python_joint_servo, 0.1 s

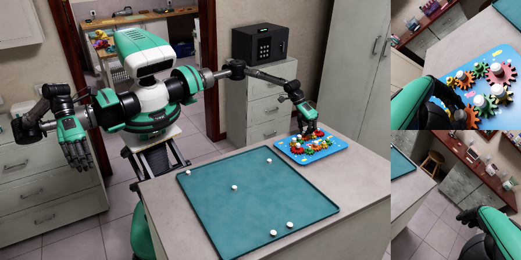R joints 105 100 -51 126 -84 95 -149, 359 -381 1148, 0 -1 -100, 100 -8 0, 96, tips 15 -12 123, 21 106 124, 4 106 125, -13 107 122, -28 104 102. L joints 62 91 -54 88 90 -51 0, 513 554 928, 0 0 -100, -100 -6 0, 13, tips 15 -31 124, 24 -58 126, 6 -59 125, -10 -42 58, -22 -41 53. Torso joints 213. Base. Camera 1177 -467 1665, -72 45 -52, 57 82 -7
right.servo_j([1.825, 1.751, -0.889, 2.199, -1.462, 1.653, -2.596])
right.gripper.move(0.096)
right.move_thumb(0.015, -0.012, 0.123)
right.move_index(0.021, 0.106, 0.124)
right.move_middle(0.004, 0.106, 0.125)
right.move_ring(-0.013, 0.107, 0.122)
right.move_little(-0.028, 0.104, 0.102)
left.servo_j([1.085, 1.591, -0.950, 1.531, 1.576, -0.894, 0.005])
left.gripper.move(0.013)
left.move_thumb(0.015, -0.031, 0.124)
left.move_index(0.024, -0.058, 0.126)
left.move_middle(0.006, -0.059, 0.125)
left.move_ring(-0.010, -0.042, 0.058)
left.move_little(-0.022, -0.041, 0.053)
torso.move(0.213)
base.move(0.000, 0.000, 0.000)

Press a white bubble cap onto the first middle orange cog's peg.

left.servo_j([1.079, 1.594, -0.955, 1.533, 1.579, -0.883, 0.006])
left.gripper.move(0.000)
left.move_thumb(0.020, -0.059, 0.113)
left.move_index(0.021, -0.042, 0.120)
left.move_middle(0.005, -0.047, 0.119)
left.move_ring(-0.011, -0.042, 0.057)
